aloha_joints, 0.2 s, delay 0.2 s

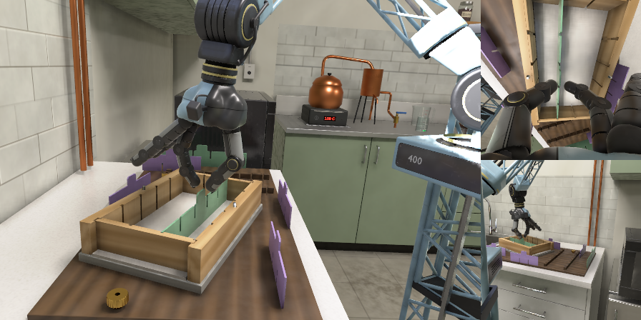R joints 58 43 64 115 123 -53 -99, 656 -119 125, 9 -8 -99, 72 -69 12, 11, tips 0 -18 175, 30 123 159, 0 16 178, -30 125 157. Torso joints 562. Camera 865 461 331, -42 -87 -26, -90 42 6
[1.008, 0.753, 1.120, 2.008, 2.144, -0.924, -1.731, 0.07, 0.000, -0.018, 0.175, 0.030, 0.123, 0.159, 0.000, 0.016, 0.178, -0.030, 0.125, 0.157, 0.562]

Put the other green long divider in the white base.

[1.124, 0.674, 1.115, 2.044, 2.220, -0.825, -1.738, 0.09, 0.000, -0.019, 0.175, 0.030, 0.125, 0.157, 0.000, 0.017, 0.178, -0.030, 0.124, 0.157, 0.562]
